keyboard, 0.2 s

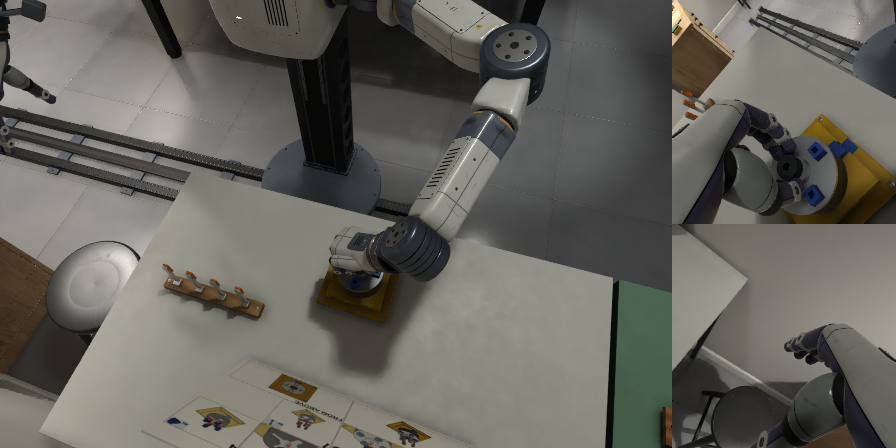R -564 543 520, 0 100 0, -32 0 -95, 96, tips 15 -12 123, 21 106 124, 4 106 125, -13 107 122, -28 104 102. L -5 746 332, 1 100 0, 84 -1 -55, 27, tips 15 -26 125, 24 -68 126, 6 -67 126, -10 -40 62, -22 -40 57. Camera 834, -6 87 48, 100 7 0

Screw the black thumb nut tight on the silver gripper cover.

L> w1 q22 x1 index 0 1 0 little -1 0 1
